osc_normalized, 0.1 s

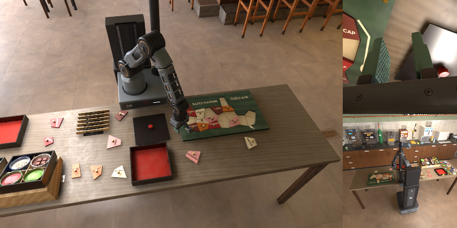R 385 224 90, 0 1 -100, 52 -85 -1, 32. Base. Camera 1135 42 1148, -63 11 -77, 18 98 0

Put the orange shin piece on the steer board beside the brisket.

[0.025, -0.180, 0.000, 0.005, 0.000, -0.046, 0.33, 0.000, 0.000, 0.000]
